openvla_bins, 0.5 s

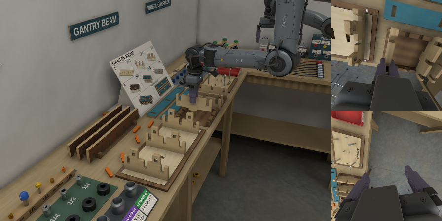R 559 -386 1665, 1 89 46, 100 -1 1, 94. L 126 -51 1356, 1 89 46, 41 -42 81, 11. Base. Camera 1551, -1 -89 -46

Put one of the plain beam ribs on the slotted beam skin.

128 128 128 128 128 128 255 85 136 41 128 128 128 1 128 128 128
